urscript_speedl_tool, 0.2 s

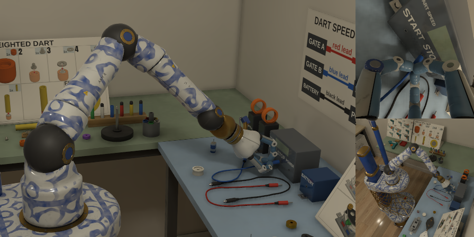R 295 690 1403, 76 63 19, 51 -39 -77, 1, tips 0 -10 133, 4 2 130, -9 5 133. Base. Camera 722, 1 37 93, 100 -3 0

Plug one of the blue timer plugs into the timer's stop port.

speedl(in_tool([0.010, 0.000, 0.014, 0.00, 0.00, 0.00]), a=5)
rq_move(255)
set_thumb([0.000, 0.000, 0.000])
set_index([0.000, 0.000, 0.000])
set_middle([0.000, 0.000, 0.000])
set_base([0.000, 0.000, 0.00])
